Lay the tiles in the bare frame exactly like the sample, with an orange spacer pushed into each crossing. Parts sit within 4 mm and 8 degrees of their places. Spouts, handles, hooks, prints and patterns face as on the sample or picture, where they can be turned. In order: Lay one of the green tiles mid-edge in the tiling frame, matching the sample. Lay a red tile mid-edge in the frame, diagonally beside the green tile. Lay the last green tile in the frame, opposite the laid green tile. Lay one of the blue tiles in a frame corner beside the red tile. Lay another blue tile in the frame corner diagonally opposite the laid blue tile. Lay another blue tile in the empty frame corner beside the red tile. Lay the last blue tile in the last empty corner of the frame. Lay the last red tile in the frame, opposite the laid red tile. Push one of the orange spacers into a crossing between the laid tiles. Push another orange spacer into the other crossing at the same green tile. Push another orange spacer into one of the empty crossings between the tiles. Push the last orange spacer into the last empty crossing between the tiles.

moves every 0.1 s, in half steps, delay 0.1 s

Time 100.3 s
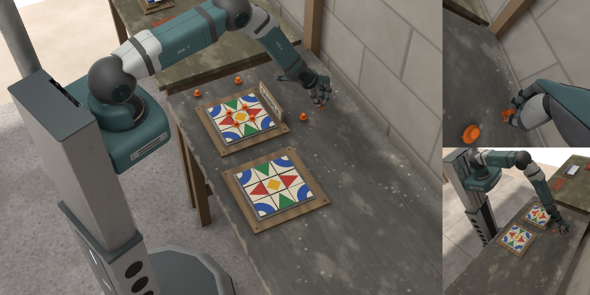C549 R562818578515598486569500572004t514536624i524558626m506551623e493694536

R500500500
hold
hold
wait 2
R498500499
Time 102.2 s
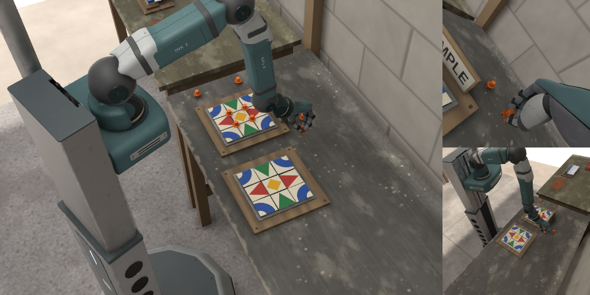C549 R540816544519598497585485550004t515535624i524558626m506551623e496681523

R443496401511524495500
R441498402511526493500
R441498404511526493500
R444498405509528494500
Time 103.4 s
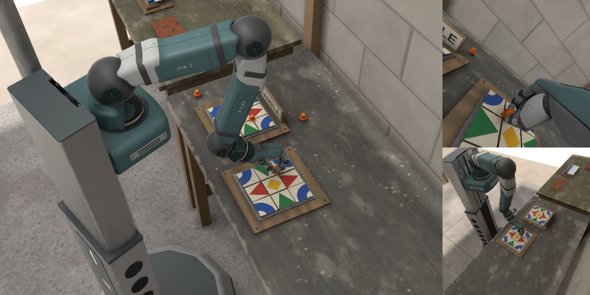C549 R519819510526596502595474517004t516535625i524558626m506550623e504691504

R499506498
R499506498
R500506500
R502506501
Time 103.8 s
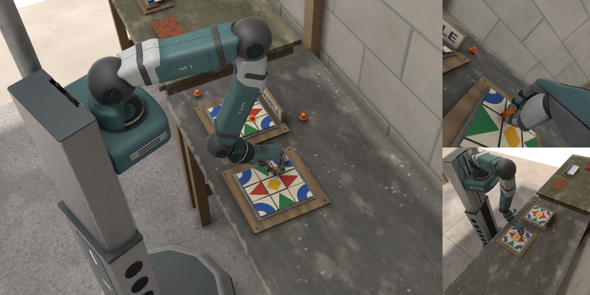C549 R519820510526596502595474517004t516535625i524558626m506550623e504692504

hold
R499502498
R495502497
R499504498499500504500
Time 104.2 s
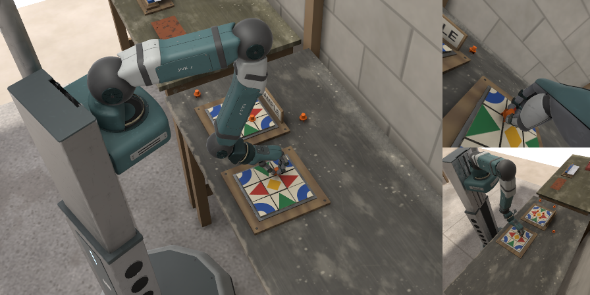C549 R519821510527596502595474517004t516535625i524558626m506550623e504693504

R506506500499500511500
R507508502499500513500
R506512500499500513500
R504514501499500511500
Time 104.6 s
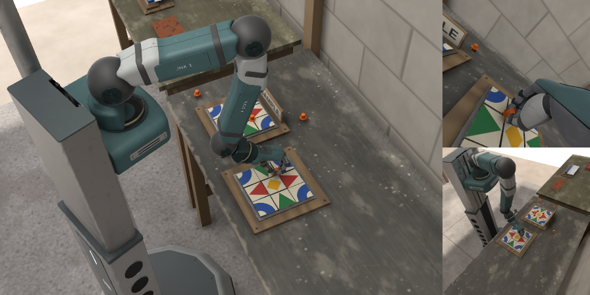C549 R520822510519598501597481517004t515536625i524558626m506550623e504690504

R504514499498500509500
R502510499
hold
hold
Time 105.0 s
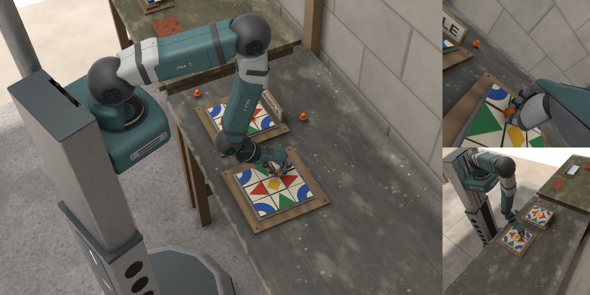C549 R520824510515599500597485517004t515536625i524558626m506550623e504690504

R499506498t503508497i499492497
R499508498t503506498i499493497m500501500
Rt502504499i499493498m500502501
R500506500t502503500i499495499m500501501
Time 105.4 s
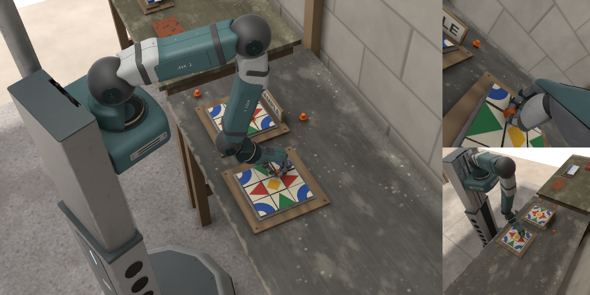C549 R520824510515599500597485517004t515536624i525558626m506552624e504690504

Rt501501500i499498500m500499500
R500504500t500499500i500501500m500500499
R500502500t500496500i500503500m500503500
R500498500t500494500i500505499m500507500
R503478503502500499500t501489500i500510499m500513501
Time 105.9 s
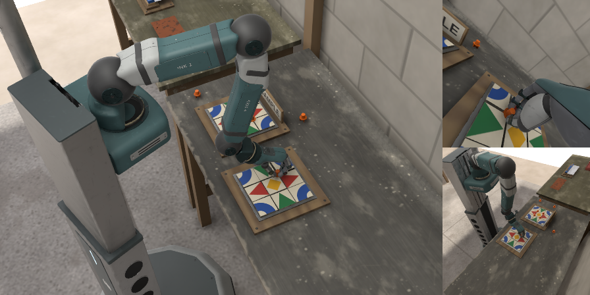C549 R520824510515599500597485517008t515534624i525561626m506553624e504690504

R506460515504500501500t501490500i499506499m500511501
R519470547509500504500t500496500m500508501
R535488578516500506500t500501500
R544498594520502507500i500499500
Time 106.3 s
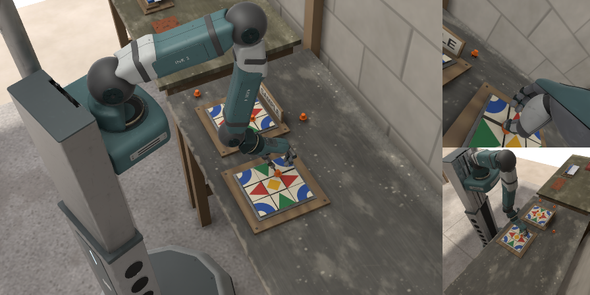C549 R525818519513599507598486516026t515525624i524567625m506566625e501683510

R543500598521502509500
R541498601521504509500
R541498601521506509500
R541498601520506511500
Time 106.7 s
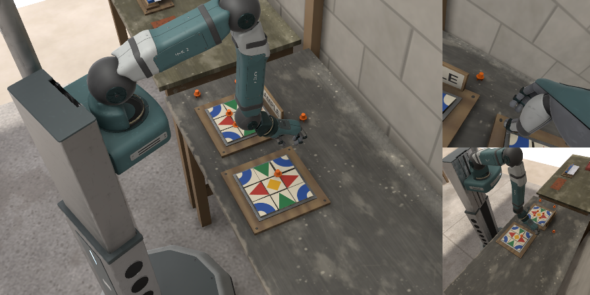C549 R534818541506597522599491511025t515527624i524567625m506566625e498682521

R541498599518506512500
R540498597518508512500
R537500592517508510500
R526510566512506507500
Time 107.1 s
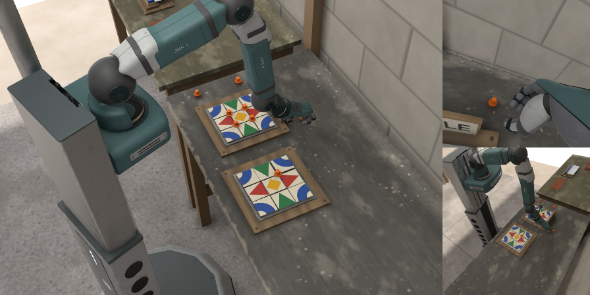C549 R541818560500594533600498506025t515527624i524567625m506566625e495684528

R516518535507504504500
R506516513
hold
hold
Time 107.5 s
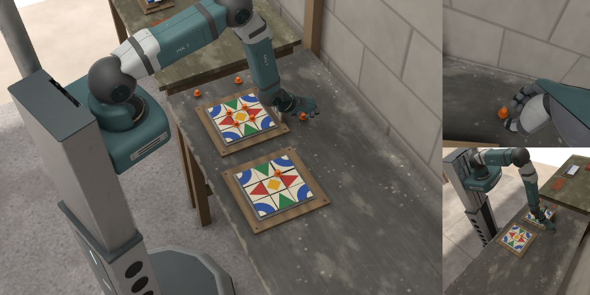C549 R544821568498593537600501503025t515527624i524567625m506566625e494689532

hold
R510510514
R517522526500498500500m500501500
R513526524500498500500t500504499i500499500m500499500
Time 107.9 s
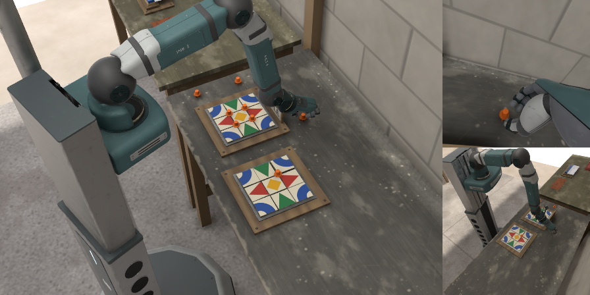C549 R546822570498593538600501504025t515527624i524567625m506566625e494690532

R504522514500498500500t500504500i500496500m500496500
R500512506
R501506502t500501500i500499500m501500500
Rt500506498i500498499m500498499
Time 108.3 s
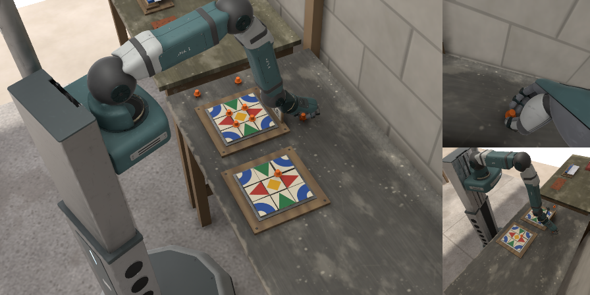C549 R546826572497593538600501505018t516530624i524563625m506563625e495695534

Rt500503500i500496500m500496500
Ri500497501m500496501
Rt499500501i500497501m500497501
Rt500503500i500495500m500496500
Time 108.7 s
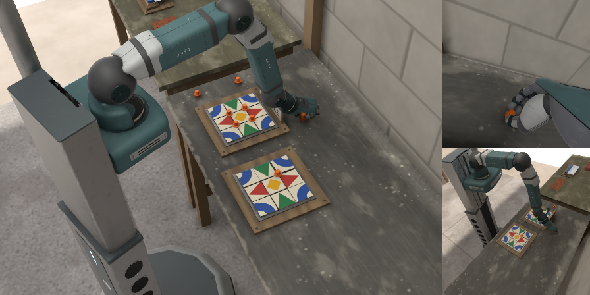C549 R547826572497593538600501505012t515533624i524560626m506560625e495695534

Ri500494500m500495500
Rt500499500i500497500m500495500
Ri500500499m500495500
Rm500494500
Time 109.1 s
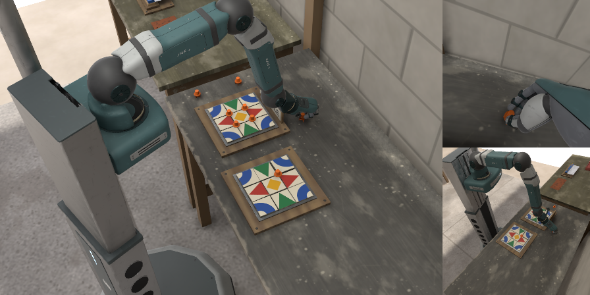C549 R547826572497593538600501505009t515532624i524557626m506555626e495695534

Rt500506499i499496499m500499499
Rt501511497i499493499m500498498
R498502501499498498500t501513496i499492498m500498497
R501502502493490498500t501510497i499494498m500498498
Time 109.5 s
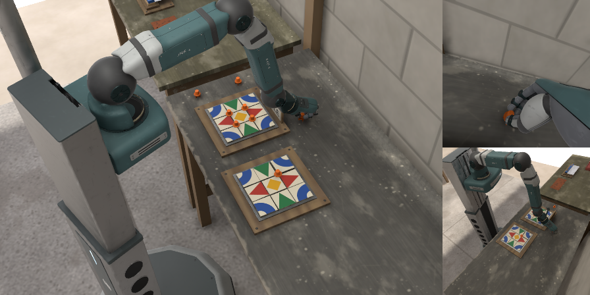C549 R547826572497593538600501505006t515534624i524556626m507554625e495695534

R501502502485482498500i498494498
R501500504476472496500m499497499
R502502506472464495500t501511497i498493498
R500502506469460492500
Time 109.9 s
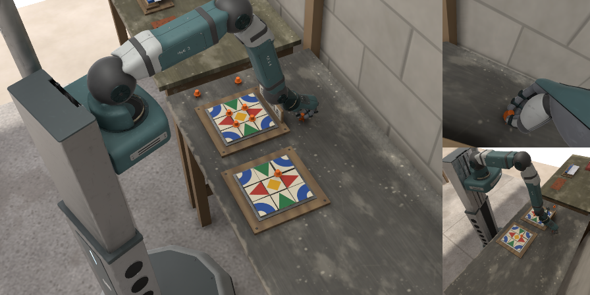C549 R547826572495597524598499521006t515534624i524556626m506554624e494695534

R500502506471458491500
R498502507472460489500i498492497
R497502505474458486500
R497502503475458484500
